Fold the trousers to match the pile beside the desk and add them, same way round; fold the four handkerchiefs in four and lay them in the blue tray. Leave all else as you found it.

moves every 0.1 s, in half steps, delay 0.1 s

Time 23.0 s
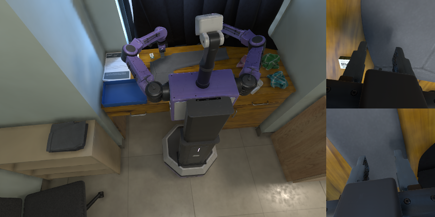C562 R589784535500600499499501600045e632713467 L490784522500600499511499401045e448708454

R494530517 L503528511502504501500
hold
hold
hold
hold
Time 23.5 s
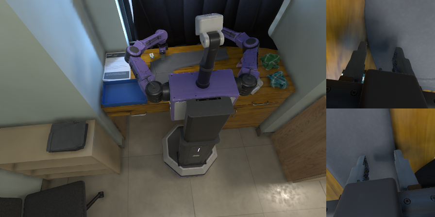C562 R588790538500600500492500600045e629715468 L491790524500600500508500400045e449710455

hold
hold
L499498497
hold
hold
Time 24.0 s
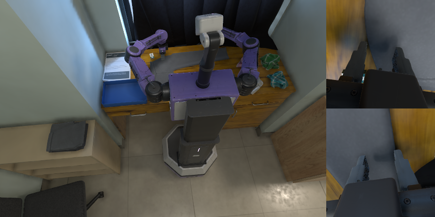C562 R588790539500600500493500600045e629715468 L491790524500600500508500400045e449710455

hold
R500502500 L501502498
R499510497 L501510492
R499518496500498500500 L501520485
R500518494 L501522485500502500500
R499514496 L501516490
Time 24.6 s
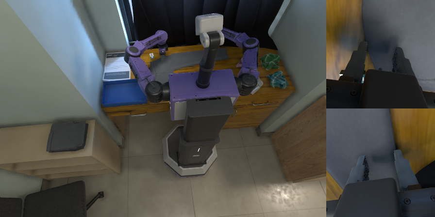C562 R588791538500600500492500600045e629716468 L491791523500600500508500400045e449710455

R501510498 L501510496
R500508500 L501508498
R500508500 L500510500
R500508500 L500510500
R500508500 L500510500
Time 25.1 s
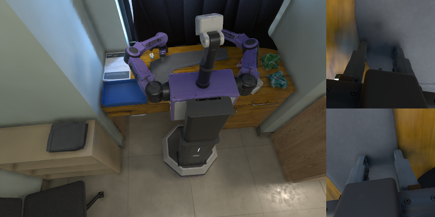C562 R588794538500600500492500600045e629717468 L491794522500600500507500400045e448712455

R500508500 L500508500
R500508500 L500508500
R500510500 L500510500
L500508500
hold
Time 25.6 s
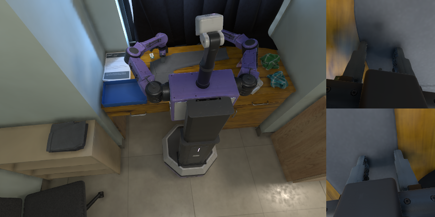C562 R588795538500600500492500600045e628717468 L491795522500600500507500400045e449712455

hold
R500508500500500500490 L500508500500500500490
R500508500500500500490 L500508500500500500490
hold
hold
R500506500500500500494 L499506502499500502494
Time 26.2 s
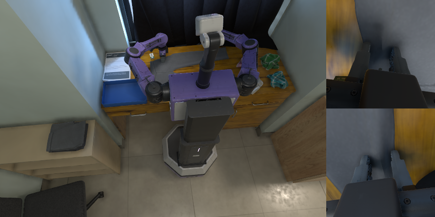C562 R588795538500600500492500600035e628717468 L491795521500600500507500400035e449712455

hold
R499508502 L499508502
hold
R499508502499500497492 L500508500500500500492
hold
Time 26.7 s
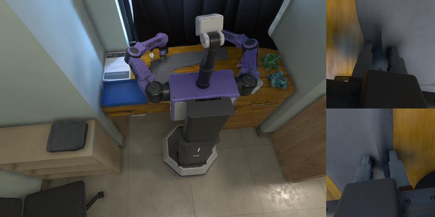C562 R587795538500600500492500600029e629717468 L491795521500600500507500400029e449712455

L499506502
R502508501500500500500
R502508501500500500492 L499508502500500500492
hold
R501508503500500500500
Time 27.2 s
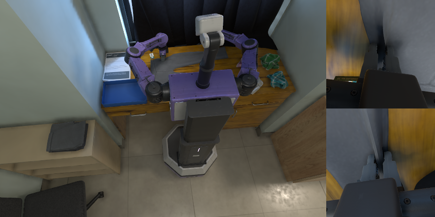C562 R587795538500600500492500600014e628717468 L491795521500600500507500400014e449712455

hold
R499508502500500500495 L497508501500500500494
hold
hold
hold
R502508501500500500495 L498508499497500501495
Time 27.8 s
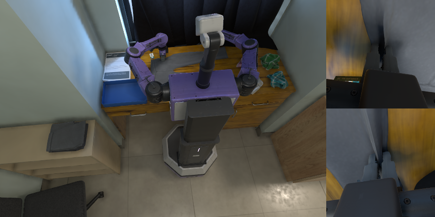C562 R587795538500600500492500600010e628717468 L491795522500600501507501400009e449712455

R502508501500500500495 L498508499497500501495
hold
hold
hold
L497508501500500500490
